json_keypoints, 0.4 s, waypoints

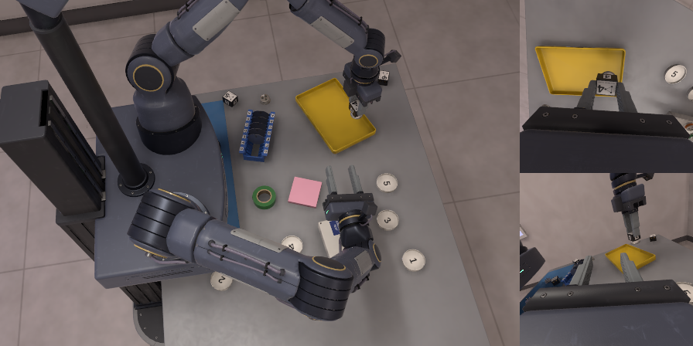R 460 -39 147, 0 100 0, 97 0 -25, 48. L 549 163 124, -4 2 -100, 28 -96 -3, 34. Base. Camera 260 -664 1326, 0 49 -87, 99 -14 -7
{"right": {"points": [460.6, -159.2, 147.0, 427.6, -39.3, 155.8, 493.0, -39.1, 138.7]}, "left": {"points": [553.3, 160.6, 243.8, 556.7, 136.9, 123.1, 541.5, 189.0, 124.7]}, "base": [0.0, 0.0, 0.000]}

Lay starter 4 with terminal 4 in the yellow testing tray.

{"right": {"points": [460.9, -159.9, 147.3, 427.8, -40.0, 155.6, 493.2, -39.8, 138.6]}, "left": {"points": [559.2, 170.8, 173.6, 561.3, 155.5, 53.1, 548.4, 191.6, 54.4]}, "base": [0.5, 0.3, 0.000]}
